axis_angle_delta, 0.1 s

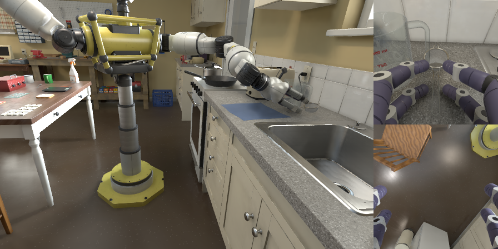R 384 -813 1337, 0 0 -100, 0 100 0, 202, tips 29 -117 235, 29 116 235, -29 116 235, -29 -116 235. L 1043 518 954, 42 79 -45, 88 -47 0, 27, tips 30 26 234, 29 -26 235, -29 -28 235, -29 28 235. Camera 1513 -587 1246, -73 57 -38, 61 79 3

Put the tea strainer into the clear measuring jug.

right position: 0.1 0.0 0.0; thumb: 0.0 0.0 0.0; index: 0.0 0.0 0.0; middle: 0.0 0.0 0.0; ring: 0.0 0.0 0.0
left position: 0.0 0.0 -0.2; rotation: -0.37 0.91 -0.18 0.3; gripper: 1.9; thumb: 0.0 -0.4 0.0; index: 0.0 0.5 0.0; middle: 0.0 0.6 0.0; ring: 0.0 -0.6 0.0
